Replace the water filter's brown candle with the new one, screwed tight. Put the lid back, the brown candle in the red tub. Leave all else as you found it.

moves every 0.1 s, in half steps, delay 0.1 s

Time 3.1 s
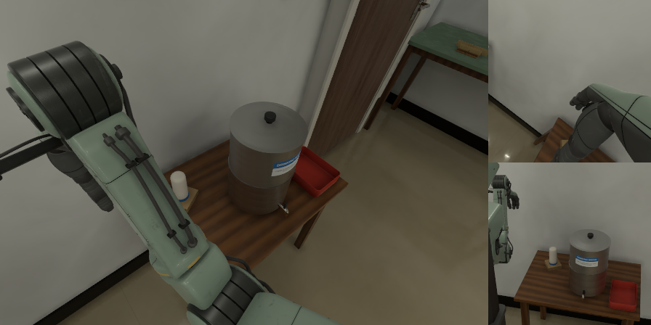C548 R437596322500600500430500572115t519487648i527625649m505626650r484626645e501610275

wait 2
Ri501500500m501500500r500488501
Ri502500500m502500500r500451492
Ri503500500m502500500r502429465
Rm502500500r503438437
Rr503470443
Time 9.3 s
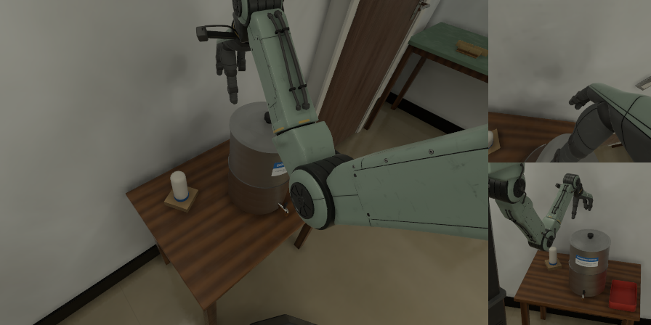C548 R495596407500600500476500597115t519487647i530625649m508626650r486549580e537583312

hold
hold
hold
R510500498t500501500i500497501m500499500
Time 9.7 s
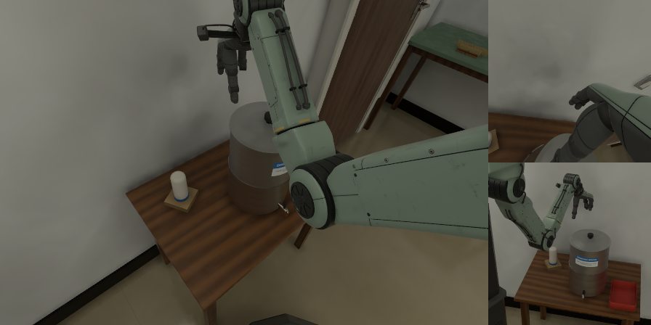C548 R495596407500600500476500597115t519487647i530625649m508626650r486549580e537583311

R521498493t500504501i500493501m500496500
R538496486t500507501i500490501m500492500
R556496482t500510501i500489500m500490500
R575496476500502500500t500511500i500490499m500489500
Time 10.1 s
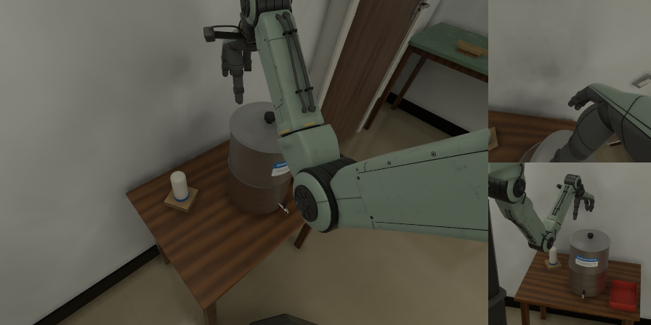C548 R499596405500600500476500597110t520491648i530618650m508622650r486549580e540585310

R588494473t500511500i500490500m500489500
R596494469t500511500i500490500m500489500
R593494468t500511500i500489500m500489500
R580494474497502499500t500511500i500489500m500489500
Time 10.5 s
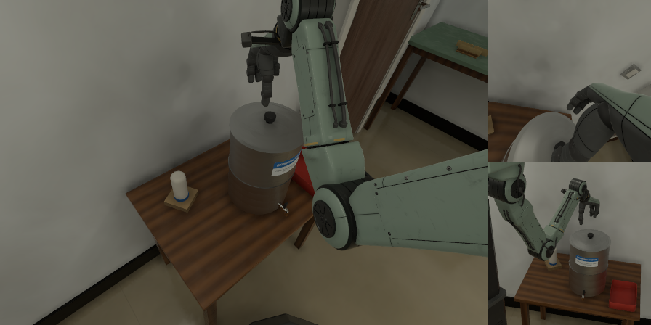C548 R518595400500600501477499597083t520504649i530605650m508608650r486549580e548589304

R563496479t500511500i500496500m500488500
R543498488t500509500i501496500m500495500
R525498492t500503500i501497500m500495500
R512498497t500502500
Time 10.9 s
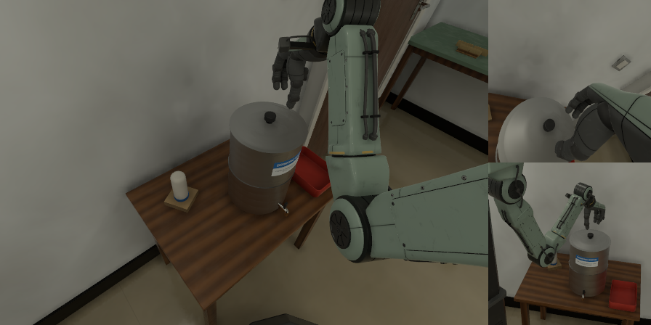C548 R533594395500600500478500597058t520518649i531595650m508595650r486549580e554591301

Rt500506499i499496499m500494499r500500498
R500500500t499500500i500499500m500499500r500500499
Rt500504500i500497500m500498500
R498500501t500500501i500499500r500500501
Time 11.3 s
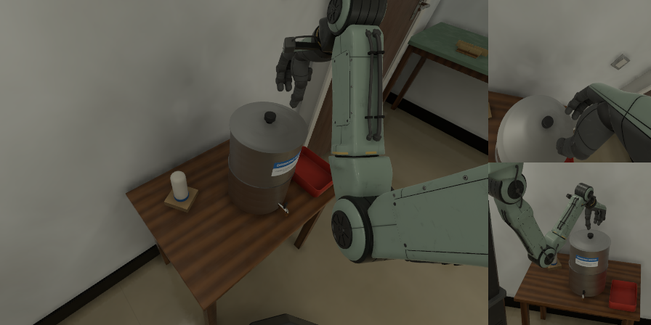C548 R533594395500600500478500597050t520522648i531592649m508591649r486549579e554591301

R494506502t500503500
R492514506t501512498i499495499m500494498r500500498
R484528509t500501500i500499500m500499500r501500500
R475542513t500498500
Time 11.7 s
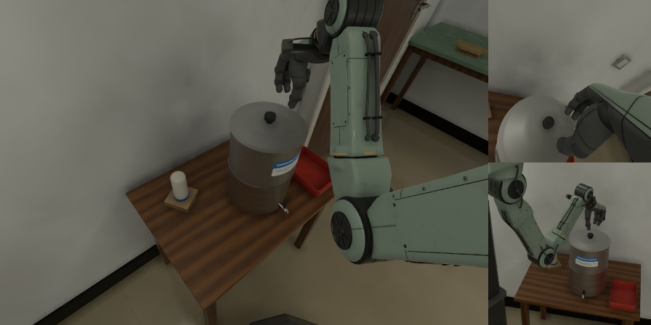C548 R532596396500600500478500597041t520527648i530588649m508588649r486549579e554591300

R470554517r500500501
R469562518
R479558511
R489550505t500502500i500499500m500499500
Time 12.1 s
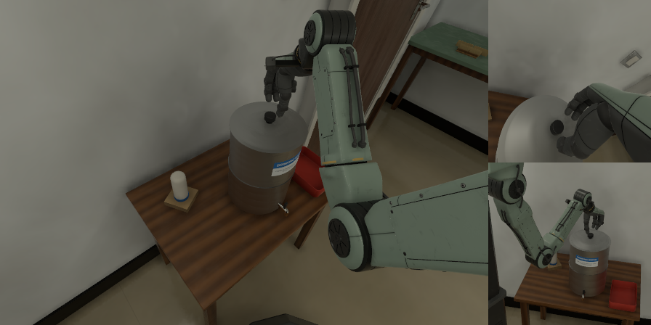C548 R526608399500600499478501597047t520523649i531589650m508589650r487549579e552592297

R496536502t500506500i500496500m500495500
R500522500t500509500i500492500m500492500
R500510500t500511500i500490500m500489500
R500504500t500511500i500489500m500489500
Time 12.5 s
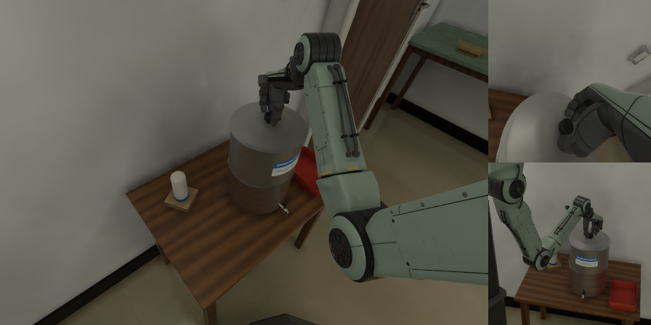C548 R525615399500600500478500597035t520529649i531584650m508584650r487549579e553593295

Rt500510500i500490500m500490500
Rt501507498i499499499m500498498r500500499
Rt502521492i498493497m500493495r500500497
Rt504535485i498486494m499486492r500500496
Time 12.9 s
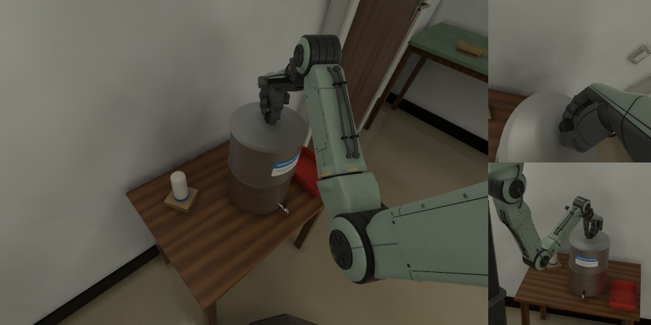C548 R525615399500600500478500597025t520533650i531578650m508577651r487549579e553593295

R500498500i498484494
R500488500t504534487i498481494m499482493r500500497
R499476498r500500497
R493458488500498500500r500500497
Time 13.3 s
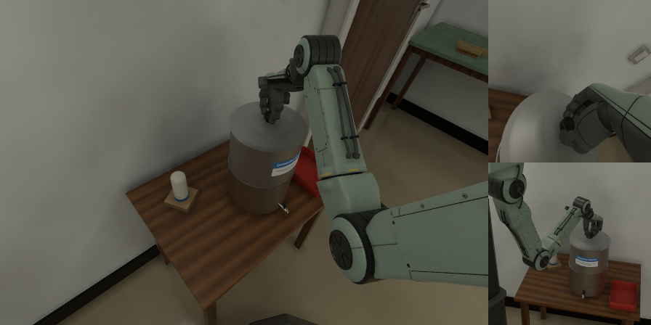C548 R525615399500600500478500597023t520537648i531579649m507578649r487549575e553593295

R484448472500494500500r500501497
R468464442500486500500r500501497
R455486415500480500500
R450496404500478500500t503534486r500501497
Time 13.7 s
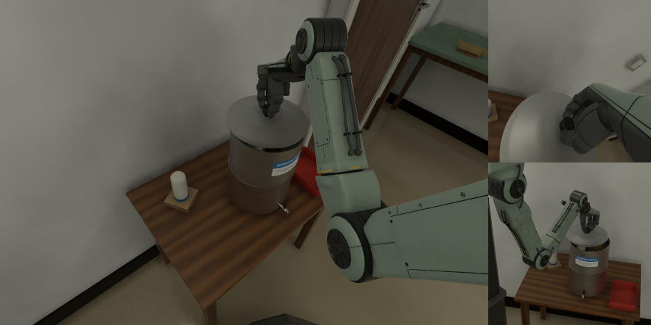C548 R521606393500600500473500596022t520536648i531578649m507577649r487549571e552594293

R449496402498478501500
R447496403498478501500
R448498405498478501500r500502499
R448498405498478501500
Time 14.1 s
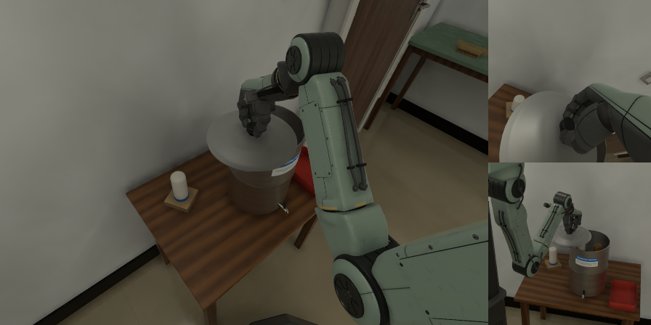C548 R510606371500600501457500590022t520536648i531578649m507577649r487550568e553597280

R449500402498478501500
R450510404498478501500
R454526413498480501500
R465558434498484501500
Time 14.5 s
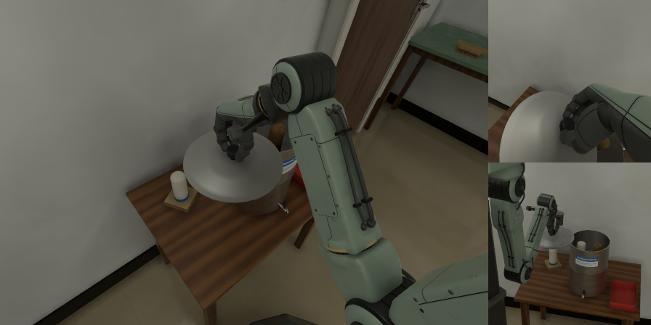C548 R499606351500600501443500582022t520536648i531578649m507577649r486552568e556599268

R478586459498490501500
R490602482
R498608496
R501610502
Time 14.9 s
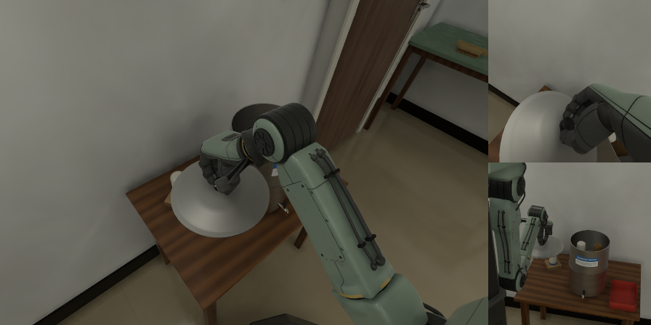C548 R494623341501600500437501578022t520536648i531578649m507577649r486552568e564599257

R502610504501500502500
R502610504
R503610503
R503610503
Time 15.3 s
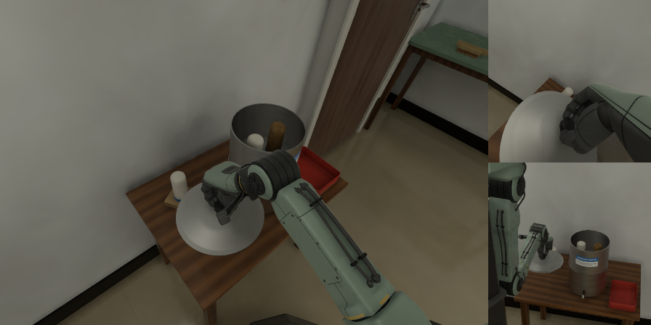C548 R494647341500600499437501577022t520536648i531578649m507577649r486552568e567598252

R503610503
R502608504
R501606502
R501596502
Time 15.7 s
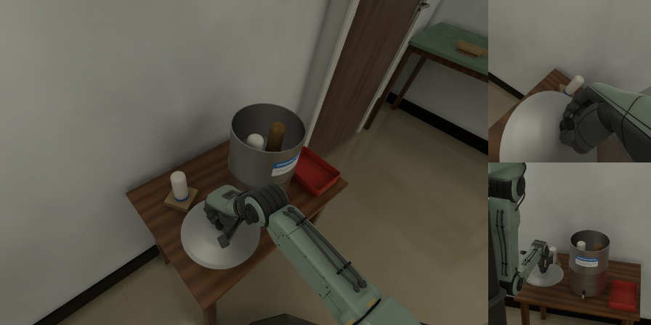C548 R494671341500600499437501577022t520536648i531578649m507577649r486552568e566598253

R503582501
R503560501i497481494
R501540502
R501528502
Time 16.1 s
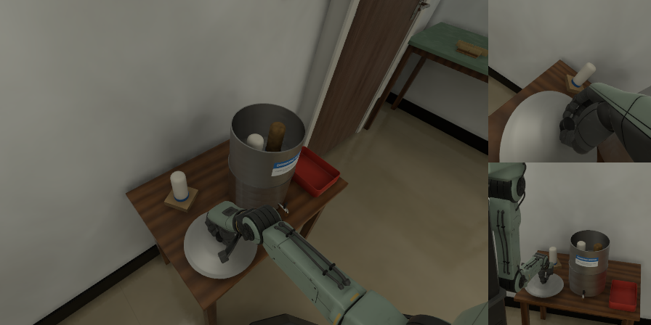C548 R495690342500600499437501577022t520536648i531578649m507577649r486552568e563599258

R500520500
hold
hold
hold
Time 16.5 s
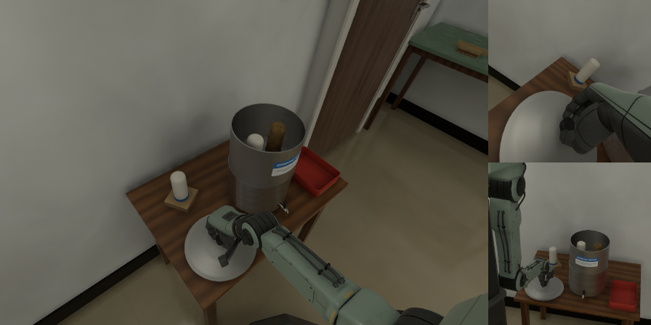C548 R494694342500600500437500578022t520536648i532578650m507577649r486552568e562599259

hold
R500500500500498500500t502526491i497486495m500487495
Rt501509498i499495499m500495499
R501498502500498500500t500499500i500501500m500501500
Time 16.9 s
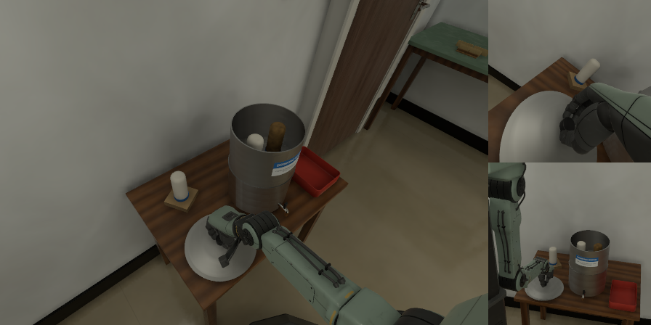C548 R495694342500600500436500577023t519536648i531578649m507577649r486552568e562599258

R500494500500496500500
R500486500500498500500i500501500
R502474499t500500499i500501500m500501500
R500454500500504500500t500498500i500503500m500503500
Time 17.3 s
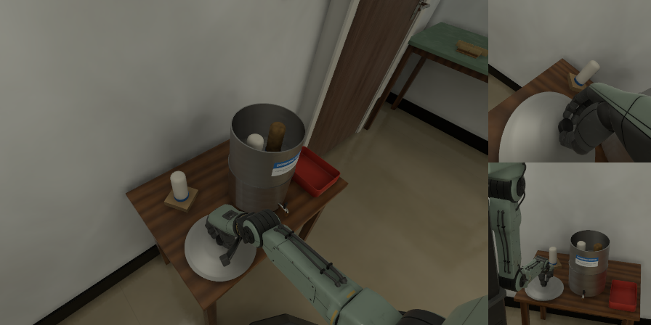C548 R495692342500600500435500576026t520534648i532580650m507579649r486552568e562599258

R500432500t500492500i500507500m500507500r500498503
R500410500500506500500t500489501i500510500m501510500r500497507
R500392500499506498500t500488501i499511500m501512500r500497508
R500384500499506498500t500490500i499509500m501510500r500498508
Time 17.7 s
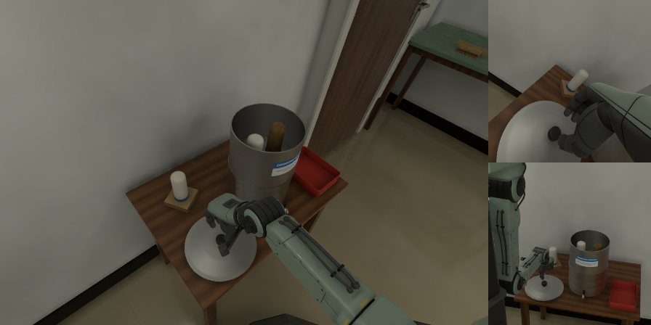C548 R495675342500600500438499578042t520526648i532588650m507587650r487550572e566599254

R500382500500508500500t500494500i499505500m501505500
R500384500498508501500r500500503
R500384500497506499500r500500502
R498382501499506498500
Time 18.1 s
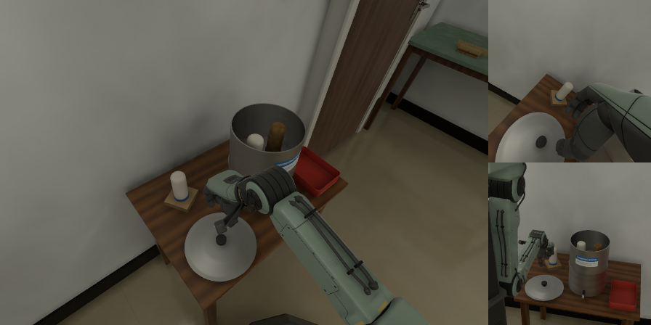C548 R495646342500600500443500582057t519518648i530594650m508594650r487548579e568598251

R499382503499508498500
R506384513497508499500
R516388526498508501500
R532408549500508500500
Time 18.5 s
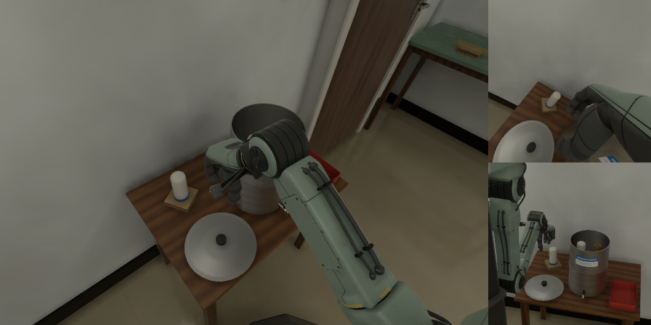C548 R496624343500600500447500585057t519518648i530594650m508594650r487548580e565599255

R547430573499508498500
R556458589497508499500
R562482597499506498500
R565496600501506497500
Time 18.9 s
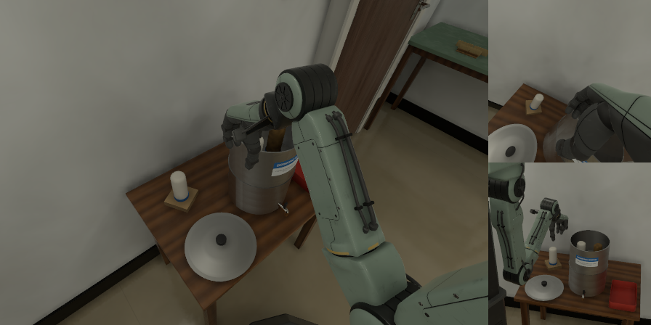C548 R506611360499600500452500588057t519518648i530594650m509594650r487548580e557599268

R566500598502506499500
R566502598502506499500
R564502599502506499500
R564502599502506499500
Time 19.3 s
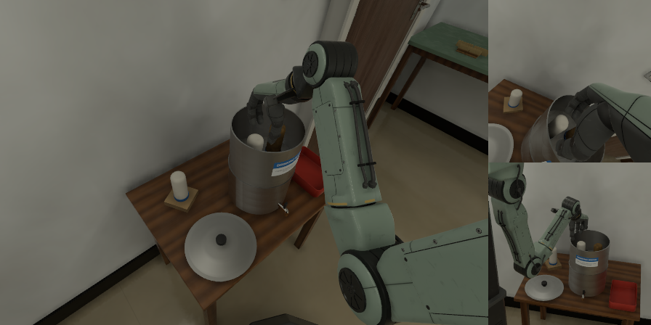C548 R521611381500600499456500590057t519518648i530594650m509594650r487548580e555597282

R563502595502506499500
R554502584502506499500
R542502567502504499500
R528500545502504499500
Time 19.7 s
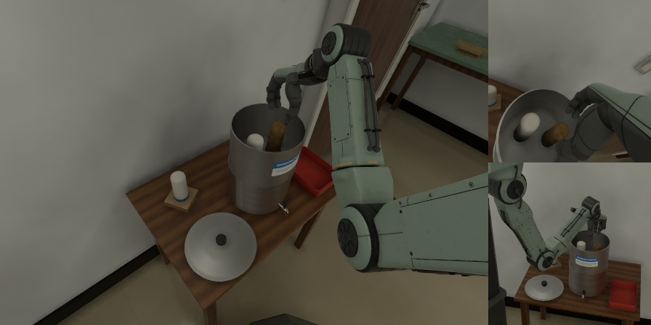C548 R533611401499600499459501591057t519518648i530594650m509594650r487548580e557592297

R517500525
R507500512
hold
hold
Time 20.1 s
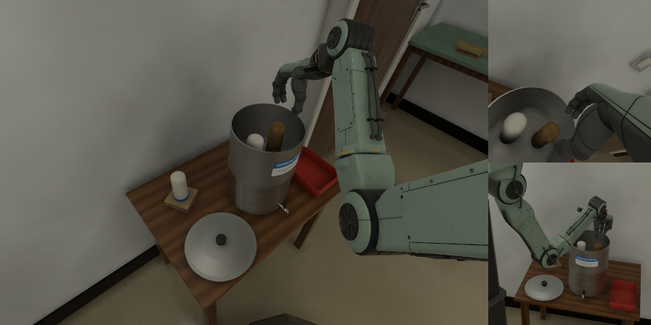C548 R537611406500600500461500592057t519518648i530594650m509594650r487548580e558590303

hold
R498508501
R496520502500498500500
R493536503500496500500
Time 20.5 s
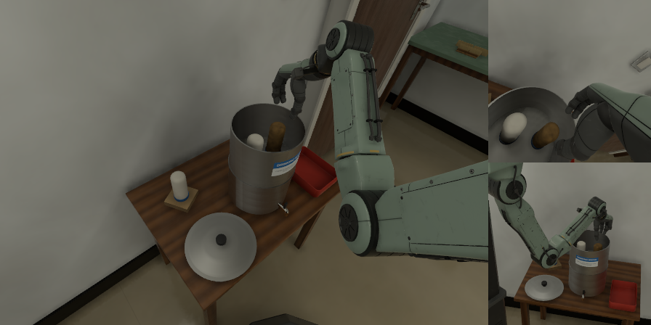C548 R536612406500600500460500592057t519518648i530594650m509594650r487548580e558590302

R489550505500494500500
R489560505500494500500
R493562505
R497556503
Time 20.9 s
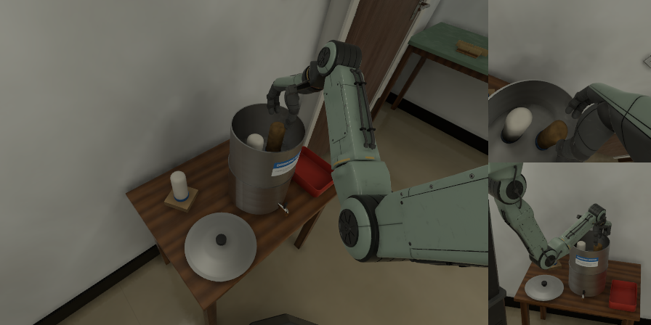C548 R534624407500600499457501590057t519518648i530594650m509594650r487548580e557591301

R498546501
R499534498
R501524497
hold
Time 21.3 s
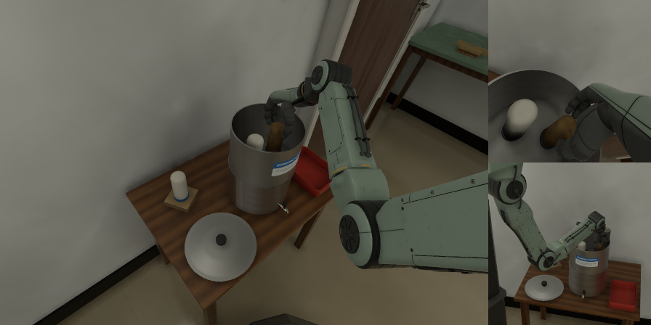C548 R534634407500600500457500590057t519518648i530594650m509594650r487548580e557592298

R500502500
hold
R500500500500498500500t500504500i500497500m500497500
Rt500507500i500493500m500493500
Rt500510500i500490500m500490500
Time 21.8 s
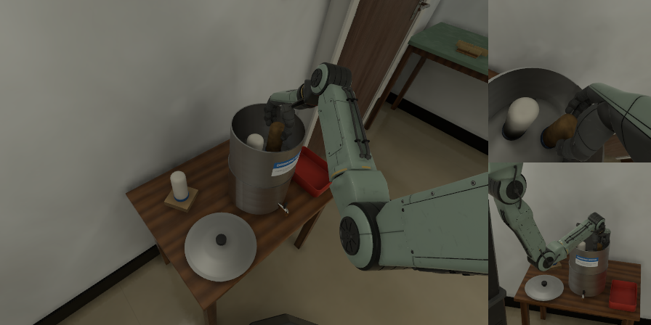C548 R534634407500600500456500590054t520520649i530593650m508593650r487548580e558592298

Rt500501500i500497500m500498500
Rt501508499i500498500m500498499r500500499
Rt502522495i499492498m499492497r500500497
Rt503536489i498484496m499485495r500500496
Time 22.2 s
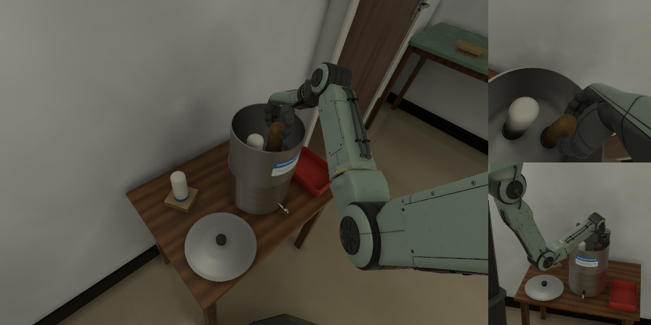C548 R534634407500600500456500590044t520524649i531588650m508587649r487548579e558592298

Rt503536489i498484496m499485495
R499498503500498500500t504538488i498481495m499482494r500500496
R499498503500492500500
R499498503500482500500r500500497
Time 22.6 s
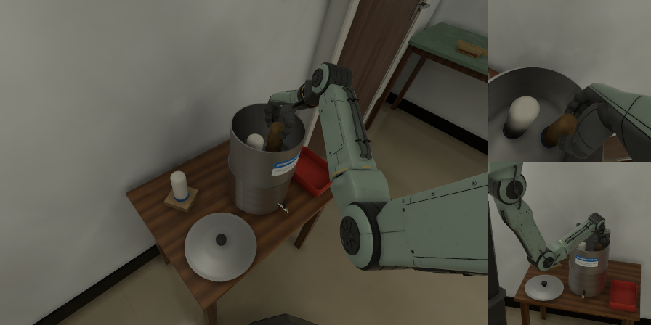C548 R534634407500600500455500589040t520527648i530586649m507586649r487548575e558592298

R499498503500472500500r500501497
R498498501500462500500
R498498501501456502500t499538487m501485495r500501497
R498498501501456502500
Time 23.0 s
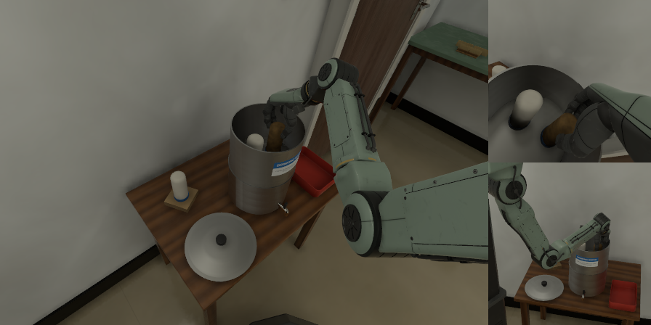C548 R534634408500600499436501577040t524526649i530586649m507584649r487549571e559591302

R497498499500456500500t496538487r500501497
R497498499500466500500
R498498501501484502500
Rr500502499
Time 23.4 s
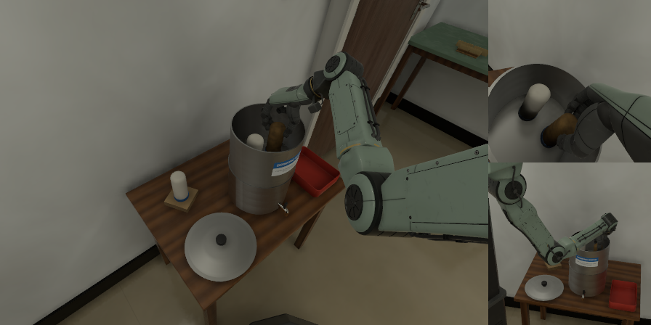C548 R534634407500600500418501557040t520527648i530586649m508585649r487550568e561587309

hold
R499498503500500500500
R499498503500488500500
R499498503500466500500
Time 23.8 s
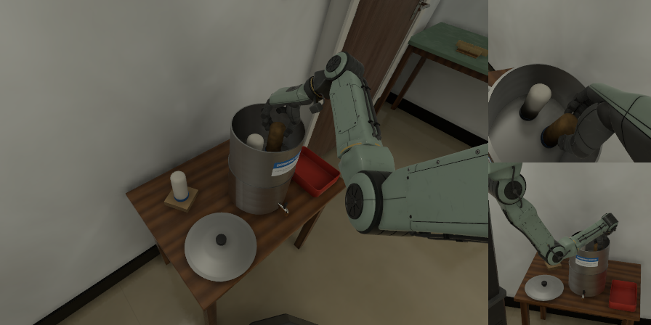C548 R534634407500600500416500555040t519527648i530586649m508586649r487552567e561587309

R499500503500446500500
R499500503500432500500
R499500503500424500500
R499500503498428501500
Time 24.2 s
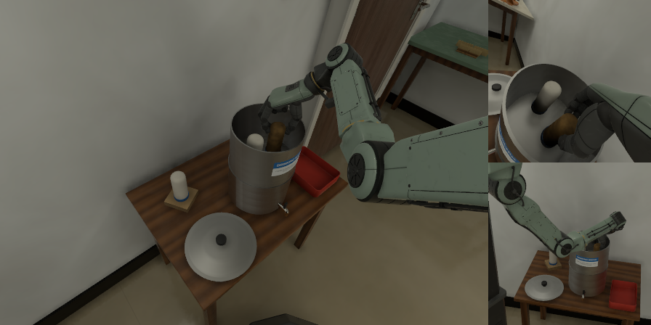C548 R534634407500600500401500515040t519527648i531586649m508586649r487552567e562581320

R499498503498438501500
R498500501500442500500
R498500501500444500500
R498500501499452498500
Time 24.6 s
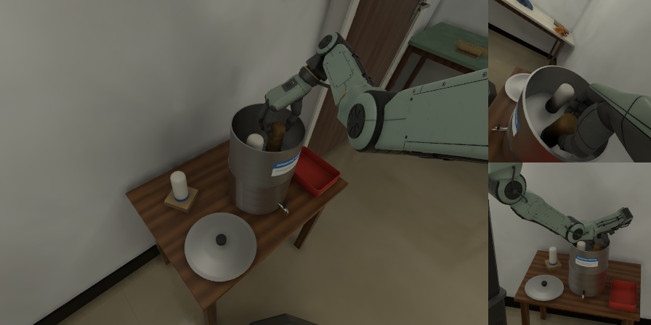C548 R534634407500600500407500462040t518527648i531586650m508586649r487552567e560564339

R498500501499458498500
R500500500500466500500t501525494i499488498m500488497
Rt500506499i500497499m500497499
R498500501499498498500t500499500i500501500m500501500
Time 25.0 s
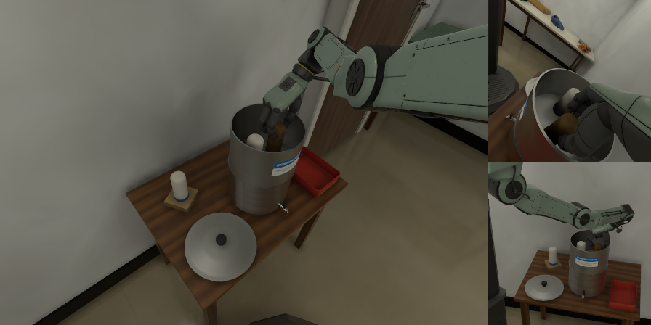C548 R534634408499600500419500442040t519527648i531586650m508586650r487552567e558554346

R500500500499504498500
R500500500500510500500t500500499i499501500m500501500
R500502500500524500500t500500499
R500502500500538500500t500497500i500503500m500503500
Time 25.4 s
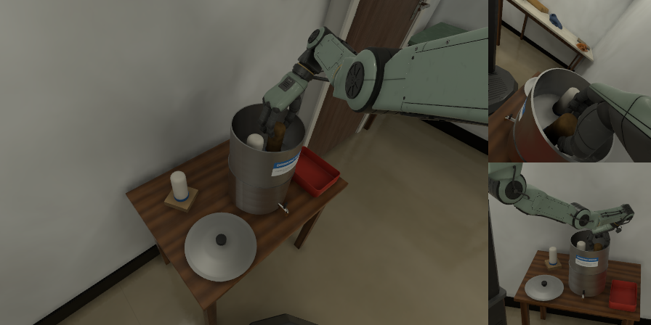C548 R534634408500600500415500447045t519524648i531588650m508588650r487552567e558555346

R501500497500548500500t501493500i500507500m500506500r500498504
R501500497500554500500t501493501i500507500r500497507
R500500500500558500500t501496500i500504500m500503500r500497509
R500500500500566500500t500500501i500499500r500498508
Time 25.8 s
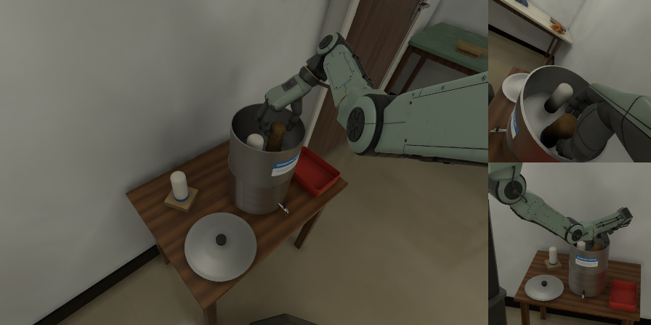C548 R534634408500600500401500488058t519517648i531595650m508594650r487549574e562572331

R500502500500572500500t500502500
R501502497501576502500r500500503
R501500497503580501500
R500500500502578499500r500500501
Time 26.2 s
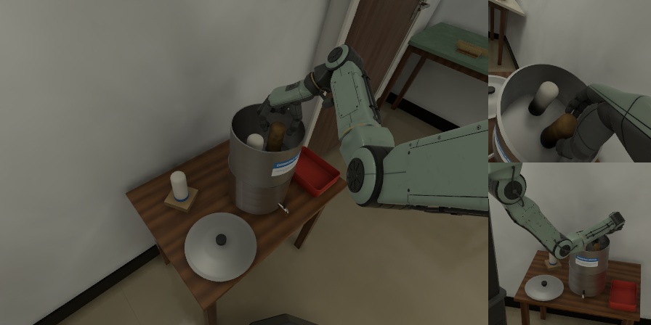C548 R534634408500600499407500537055t519519649i531593650m508594650r487548579e562582318

R498502501500574500500
R498502501500568500500t500501500i500499500m500499500
R500502500502558499500t500505500i500495500m500495500
R500500500502546499500t500508500i500492500m500492500
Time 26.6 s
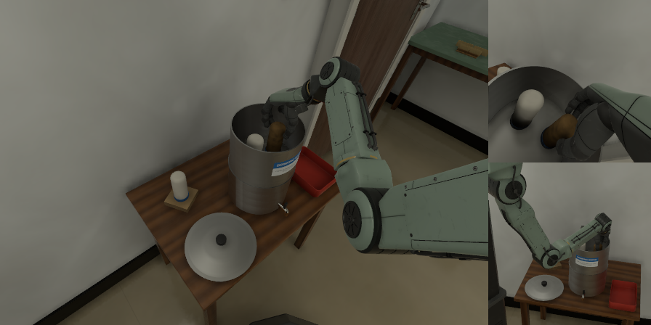C548 R534634408499600500439500580054t519520649i531593650m508593650r487548579e559590303

R500502500499528498500t500510500i500490500m500490500
R500500500499512498500t501508499i500497500m500497499r500500499
R500502500500504500500t502521495i499493498m500494497r500500497
R500502500t504535489i498487496m499488494r500500496
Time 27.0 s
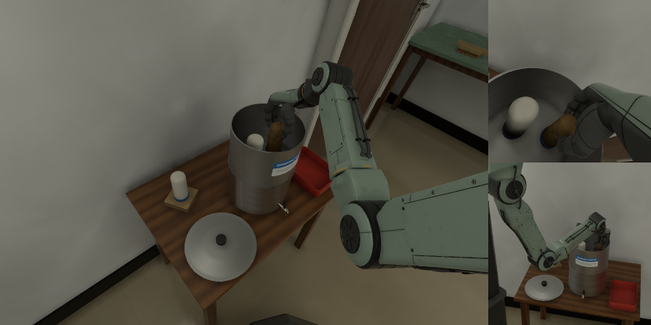C548 R534634407500600500455500589043t519524649i531587650m508586650r487548579e558592299

R498500501500484500500t505537488i498484496m499486495
R499500503502462499500t505538488i498481496m499482495r500500497
R499500503500444500500i498480495r500500497
R499500503500432500500r500500497
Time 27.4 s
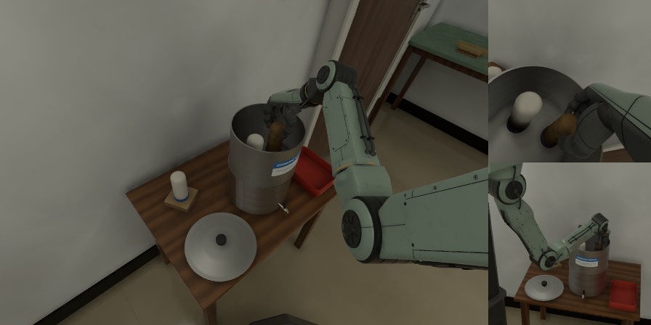C548 R534634407500600500440500580040t519527648i530587650m507586649r487548575e559591300

R499500503500426500500m500483494r500501497
R499500503500424500500r500501497
R498500501498420501500
R498500501498422501500r500501497
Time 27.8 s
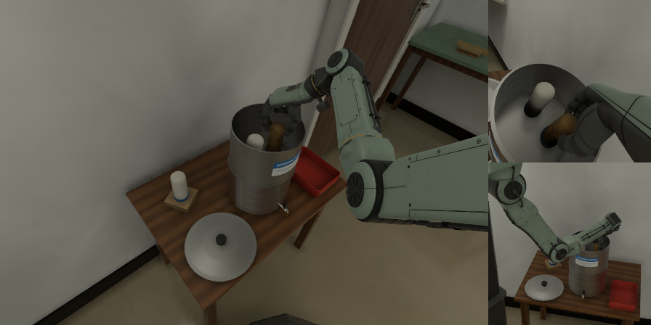C548 R534634407500600500407500536040t519526648i530586650m507585649r487549571e561585313

R498500501498424501500
R500500500500430500500
R500500500500438500500t503538487r500502498
R500500500500442500500
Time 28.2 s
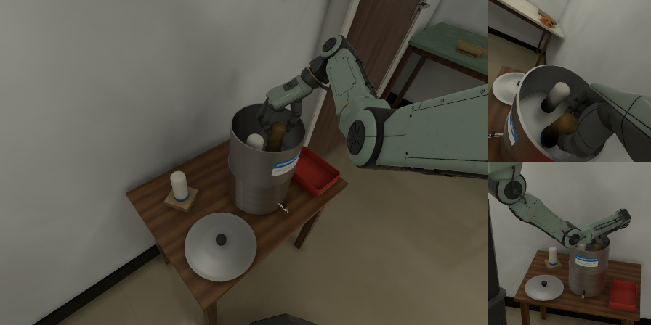C548 R534634408500600500402500482040t520527648i530586650m507585649r487550569e562572331

R500500500498446501500
R500500500498454501500
R500500500500462500500t502531491i499485497m500487496
R500500500499478498500t501512498i500494499m500495499
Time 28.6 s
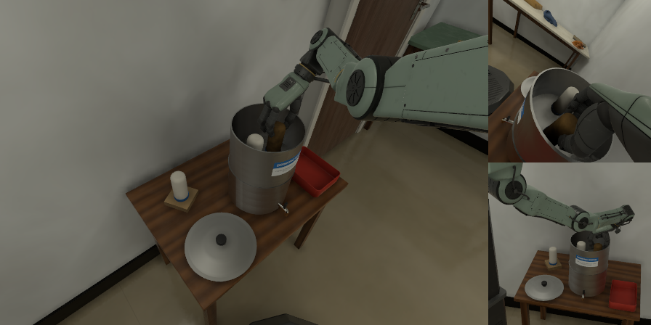C548 R534634408499600500415499447040t519527648i530586650m507585649r487552567e559557344

R500502500499496498500t500499500i499500500m500499500
R500502500500504500500i499500500m500501500
R500502500500506500500t500499500i500501500
R500502500500520500500i500501500m500501500
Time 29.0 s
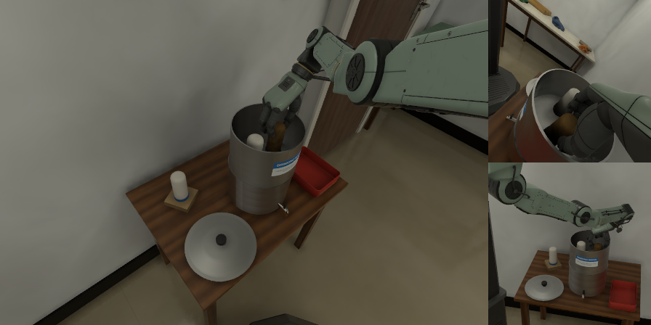C548 R534634407500600500418500443044t519524649i530588650m507587649r487552567e558553347

R500502500500536500500t501498500i500503500m500502500
R502500499500546500500t501493500i500507500m500506500r500499503
R500498500502554499500t501493500m500507500r500498506
R499500498503558501500t500496500i500504500m501504500
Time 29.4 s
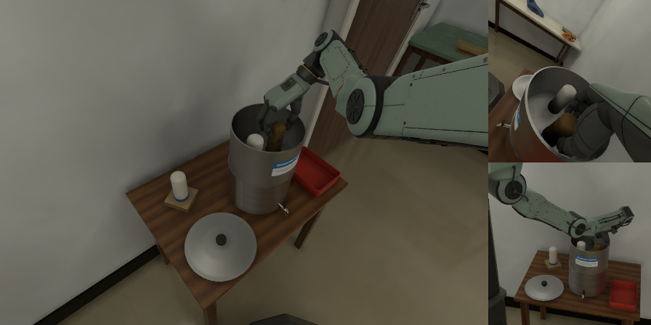C548 R534634408500600499405500468052t519520649i530592650m507591650r487551568e560563339

R499502498501564502500i500499500r500499507
R500500500500570500500t500501500r500499506
R500500500500576500500r500499506
R500500500500578500500t500501500
